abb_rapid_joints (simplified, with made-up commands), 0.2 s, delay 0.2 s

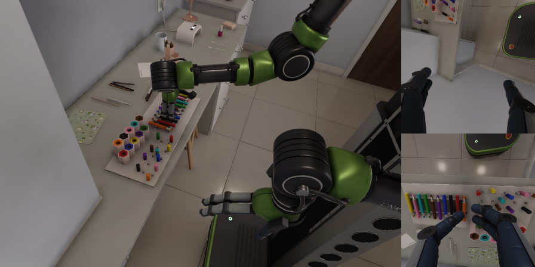R joints -17 10 73 -43 -96 -72, 504 -184 149, 2 -10 -100, 1 100 -10, 12, tips 0 -15 146, 12 14 147, -12 14 147. L joints 0 -41 140 0 -110 0, 249 224 281, 47 0 -88, -88 0 -47, 126, tips 0 75 145, 12 -74 147, -12 -74 147. Torso joints 816. Base. Camera 332 454 785, 6 -66 -75, -97 -20 11
T_ROB_R: MoveAbsJ [-16.7,9.9,73.1,-43.5,-96.2,-71.9], v10, fine, tool0;
T_ROB_R: g_MoveTo 12.1;
T_ROB_R: Set_thumb [0.0,-15.1,145.6];
T_ROB_R: Set_index [11.5,14.1,146.7];
T_ROB_R: Set_middle [-11.5,14.1,146.7];
T_ROB_L: MoveAbsJ [0.3,-41.5,139.6,0.0,-110.0,-0.3], v10, fine, tool0;
T_ROB_L: g_MoveTo 126.1;
T_ROB_L: Set_thumb [0.0,75.2,145.4];
T_ROB_L: Set_index [11.5,-74.1,146.5];
T_ROB_L: Set_middle [-11.5,-74.1,146.5];
Set_torso [815.7];
Set_base [0.0,0.0,0.0];

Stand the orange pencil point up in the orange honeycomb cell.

T_ROB_R: MoveAbsJ [-16.8,8.8,75.0,-43.6,-96.6,-72.1], v80, fine, tool0;
T_ROB_R: g_MoveTo 12.2;
T_ROB_R: Set_thumb [0.0,-15.1,145.4];
T_ROB_R: Set_index [11.5,14.4,146.8];
T_ROB_R: Set_middle [-11.5,14.4,146.8];
T_ROB_L: MoveAbsJ [-0.1,-42.9,140.3,0.1,-109.1,0.1], v150, fine, tool0;
Set_base [51.8,20.8,-6.7];
